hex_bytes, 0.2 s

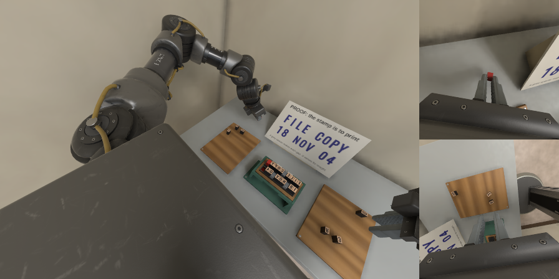R 376 361 29, 1 100 0, -72 1 -70, 21. L 246 503 511, 47 87 17, 33 0 -94, 10. Base. Camera 550, 0 81 59, 100 0 0

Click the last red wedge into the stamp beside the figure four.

84D80C8068017E1800CF97B2800859800800800FFF800800800
